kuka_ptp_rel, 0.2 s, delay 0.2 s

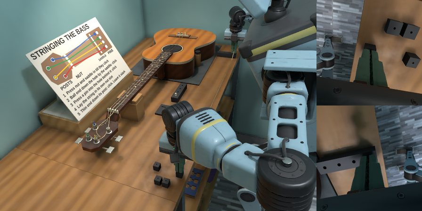R joints 135 101 -108 131 -97 91 119, 318 -469 36, -1 -5 -100, -100 0 1, 3. L joints 115 99 -91 135 -95 85 126, 317 433 32, 0 2 -100, 100 0 0, 2. Torso joints 364. Base. Camera 114 939 676, 37 -72 -59, -91 -40 -8

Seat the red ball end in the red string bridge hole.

R: PTP_REL {A1 0.57, A2 0.04, A3 1.85, A4 0.15, A5 1.47, A6 1.90, A7 -0.06}
R: GRIP(0.0)
L: PTP_REL {A1 0.88, A2 0.20, A3 1.86, A4 0.19, A5 1.83, A6 2.03, A7 -0.14}
L: GRIP(0.0)
